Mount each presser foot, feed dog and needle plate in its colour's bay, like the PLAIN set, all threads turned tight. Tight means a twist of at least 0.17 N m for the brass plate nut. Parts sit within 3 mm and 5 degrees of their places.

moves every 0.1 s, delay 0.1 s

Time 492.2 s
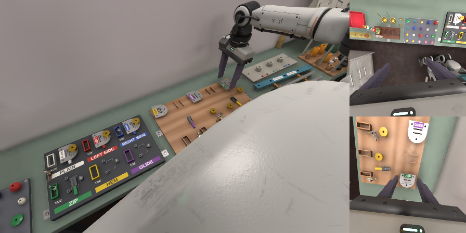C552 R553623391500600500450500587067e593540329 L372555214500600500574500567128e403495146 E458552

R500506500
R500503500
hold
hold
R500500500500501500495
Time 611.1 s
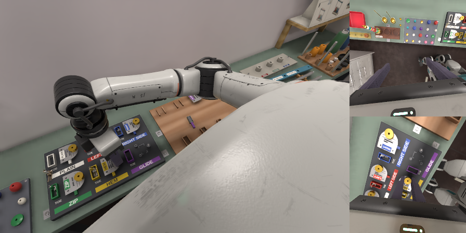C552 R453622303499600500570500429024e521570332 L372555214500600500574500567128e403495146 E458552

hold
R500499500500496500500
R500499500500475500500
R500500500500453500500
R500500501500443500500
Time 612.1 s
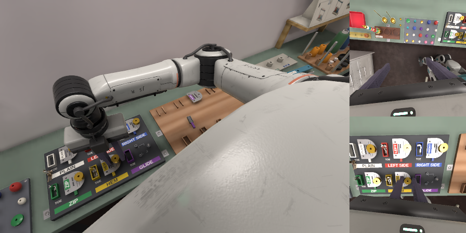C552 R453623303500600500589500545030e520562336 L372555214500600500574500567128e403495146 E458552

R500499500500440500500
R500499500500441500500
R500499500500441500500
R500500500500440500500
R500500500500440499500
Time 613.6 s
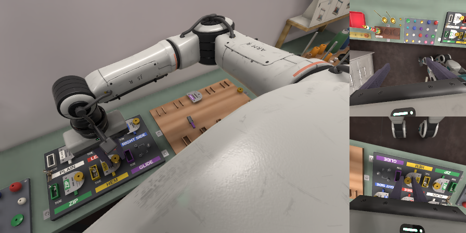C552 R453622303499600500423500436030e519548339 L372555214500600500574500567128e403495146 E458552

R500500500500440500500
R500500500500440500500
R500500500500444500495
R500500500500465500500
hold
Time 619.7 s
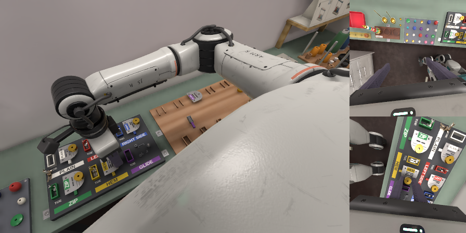C552 R453622303500600501428499570030e519553338 L372555214500600500574500567128e403495146 E458552

R500500500500440499500
R500500500500441500500
R500500500500441500500
R500500500500440500500
R500499500500440500500
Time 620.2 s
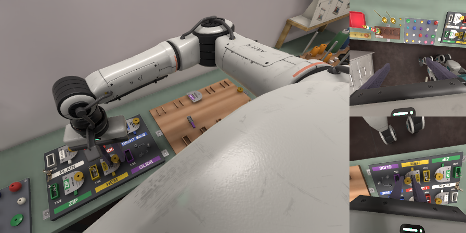C552 R453622303499600501406499466030e519549339 L372555214500600500574500567128e403495146 E458552

R500500500500440499500
R500500500500440499500
R500500500500440500500
R500500500500440500500
R500500500500444500495
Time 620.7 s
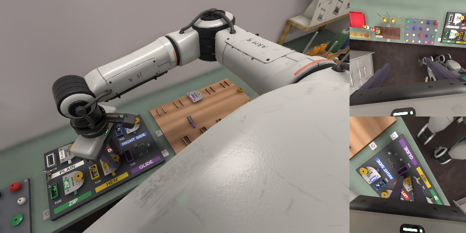C552 R453622303499600500490500400030e518546339 L372555214500600500574500567128e403495146 E458552

R500500500500465500500
R500500500500488500500
R500500500500498500495
R500500500500500500500
R500500500500501500495
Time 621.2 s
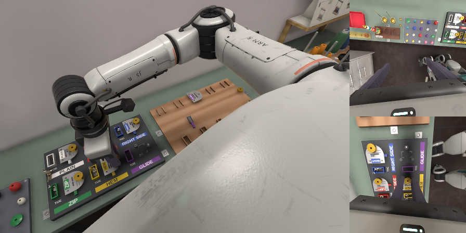C552 R453622303500600500533500405024e518544339 L372555214500600500574500567128e403495146 E458552

R500500500500505500500
R500500500500525500500
R500500500500547500500
R500500500500558500500
R500500500500560500500e501503500
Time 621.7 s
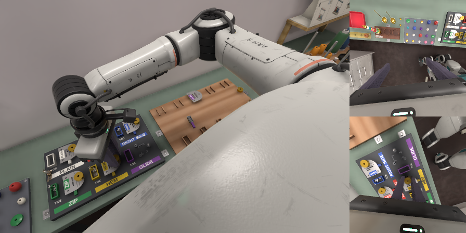C552 R453622303499600500485500401024e518545339 L372555214500600500574500567128e403495146 E458552

R500500500500560500500
R500500500500560500500
R500500500500560500500
R500500500500560500500
R500500500500560500500
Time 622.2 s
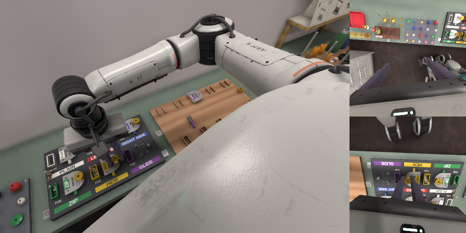C552 R453622303500600500404500471024e519548339 L372555214500600500574500567128e403495146 E458552

R500500500500560500500
R500500500500560500500
R500500500500560500500
R500500500500560500500
R500500500500560500500
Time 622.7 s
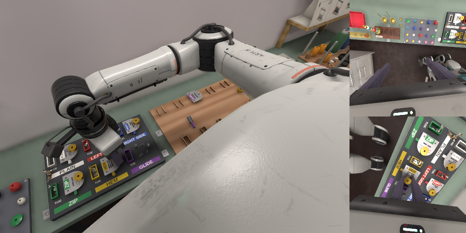C552 R453622303500600500432500574024e519552338 L372555214500600500574500567128e403495146 E458552

R500500500500560500500
R500500500500560500500
R500500500500560500500
R500500500500560500500
R500500500500560500500
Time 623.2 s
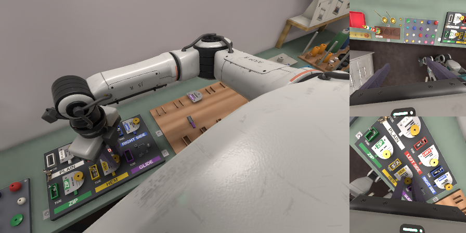C552 R453622303500600500537500593024e520557337 L372555214500600500574500567128e403495146 E458552

R500500500500559500500
R500500500500559500500
R500500500500560500500e502507498
R500500500500560500500
R500500500500560500500
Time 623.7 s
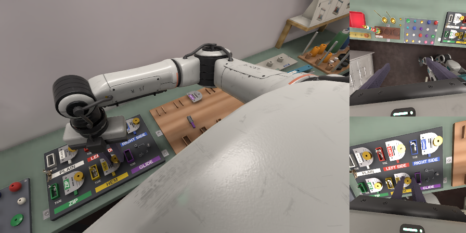C552 R453622303500600499600500507024e520562336 L372555214500600500574500567128e403495146 E458552

R500500500500560500500
R500500500500556500500
R500500500500535500500
R500500500500513500500
hold
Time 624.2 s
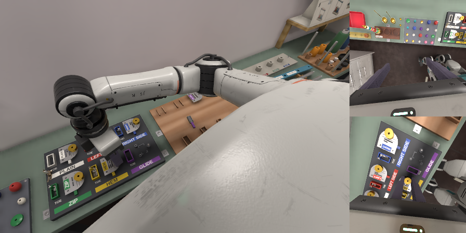C552 R453622303500600499570500428024e521568333 L372555214500600500574500567128e403495146 E458552

hold
R500500500500499500510
R500500500500499500506
R500500500500500500500
hold
R500500500500496500500
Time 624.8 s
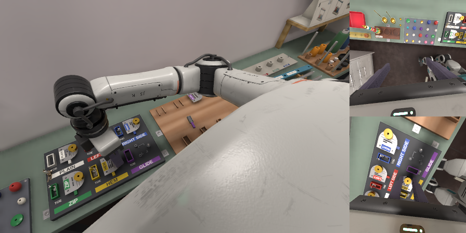C552 R453622303500600499569500428034e521568333 L372555214500600500574500567128e403495146 E458552

R500500500500475500500
R500500500500453500500
R500500500500442500500
R500500500500440500500
R501500500500440500500
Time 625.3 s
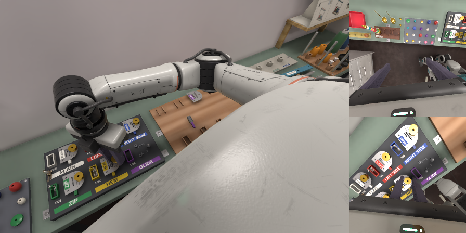C552 R453623303500600499598500478030e520564335 L372555214500600500574500567128e403495146 E458552

R500500500500441500500
R500500500500441500500
R500499500500440500500
R500499500500440500500
R500500500499440500500
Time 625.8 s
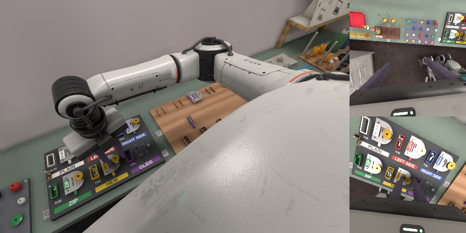C552 R453622303501600500562499578030e520558337 L372555214500600500574500567128e403495146 E458552

R500500501499440500500
R500500500500440500500
R500500500500440500500
R500500500500440500500
R500500500500441500500
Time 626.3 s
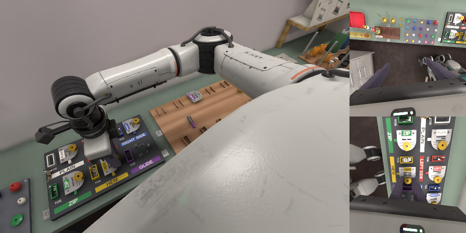C552 R453622303500600500456500590030e519553338 L372555214500600500574500567128e403495146 E458552

R500500500500441500500
R500500500500440500500
R500500500500440500500
R500500500500440500500
R500500500500440500500
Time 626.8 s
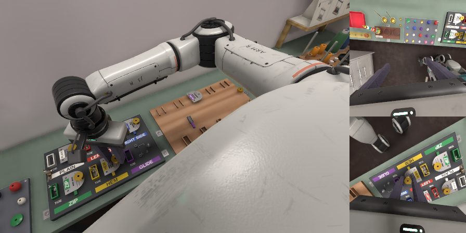C552 R453623303500600501400500499030e519549339 L372555214500600500574500567128e403495146 E458552

R500500500500440499500
R499500500500440499500
R500500500500440500500
R500500500500441500500
R500500500500441500500
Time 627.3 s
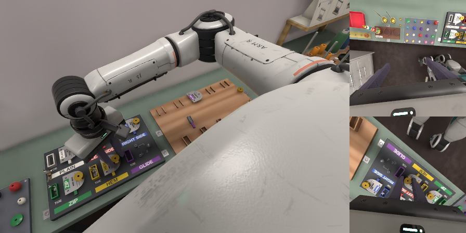C552 R453623303500600500457500409030e518546339 L372555214500600500574500567128e403495146 E458552

R500500500500444500495
R500500500500465500500
R500500500500487500500
hold
R500500500500500500495
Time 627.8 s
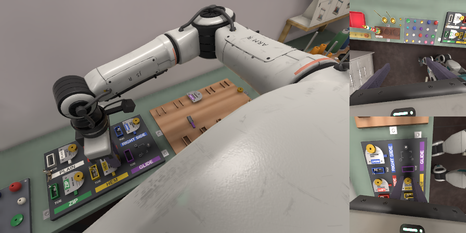C552 R453623303500600500531500405025e518544340 L372555214500600500574500567128e403495146 E458552

hold
R500500500500505500495
R500500500500525500500
R500500500500547500500
R500500500500558500500
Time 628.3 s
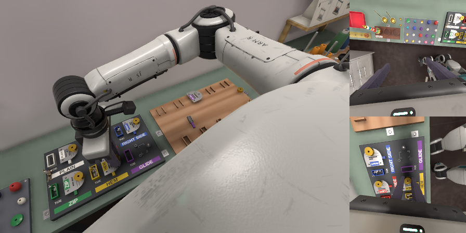C552 R453623303499600500516500401024e518545339 L372555214500600500574500567128e403495146 E458552

R500500500500560500500
R500500500500560500500
R500500500500560500500
R500500500500560500500e501503500
R500500500500560500500
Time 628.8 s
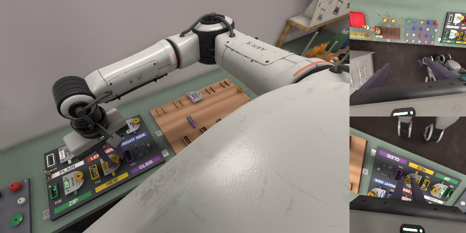C552 R453623303500600500419500441024e519548339 L372555214500600500574500567128e403495146 E458552

R500500500500560500500
R500500500500560500500
R500500500500560500500
R500500500500560500500
R500500500500560500500
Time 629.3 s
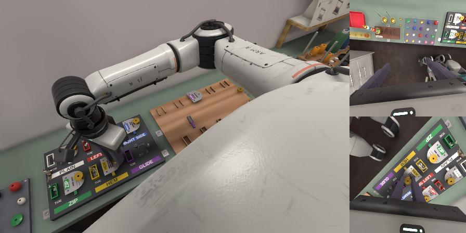C552 R453623303500600500412500548024e519551339 L372555214500600500574500567128e403495146 E458552

R500500500500560500500
R500500500500560500500
R500500500500560500500
R500500500500560500500
R500500500500560500500
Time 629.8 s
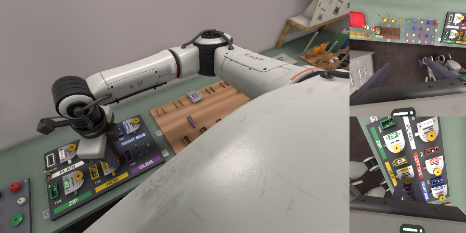C552 R453623303500600500505500600024e519556338 L372555214500600500574500567128e403495146 E458552

R500500500500560500500
R500500500500560500500
R500500500500560500500
R500500500500560500500
R500500500500560500500
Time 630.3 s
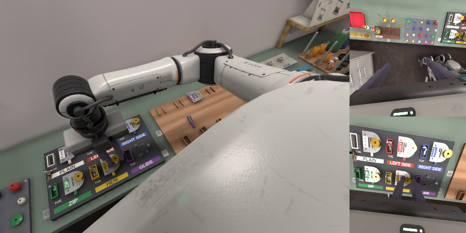C552 R453623303500600499592500539024e520561336 L372555214500600500574500567128e403495146 E458552

R500500500500560500500
R500500500500559500500
R500500500500555500500
R500500500500535500500
R500500500500513500500
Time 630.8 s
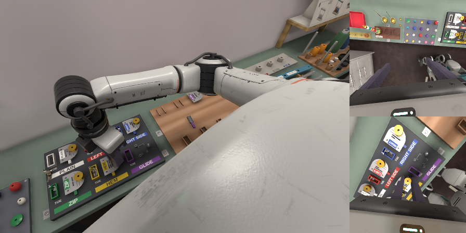C552 R453623303500600499577500436024e521568333 L372555214500600500574500567128e403495146 E458552

hold
hold
R500500500500500500510
R500500500500500500506
hold
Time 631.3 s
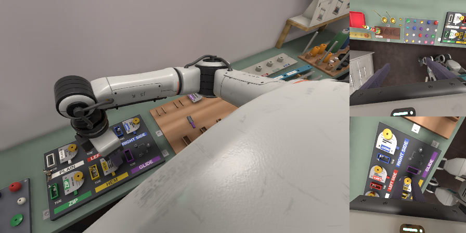C552 R453623303500600500569500427024e521568333 L372555214500600500574500567128e403495146 E458552

hold
R500500500500496500500
R500500500500475500500
R500500500500453500500
R500500500500442500500
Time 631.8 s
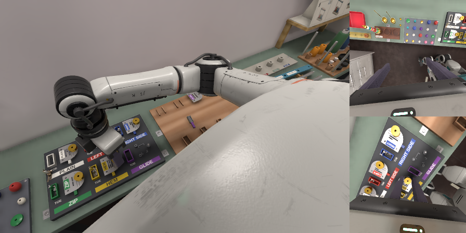C552 R453623303500600499585500447030e521567333 L372555214500600500574500567128e403495146 E458552

R500500500500440500500
R500499500500440500500
R500499500500440500500
R501500500500440500500
R500500500500441500500
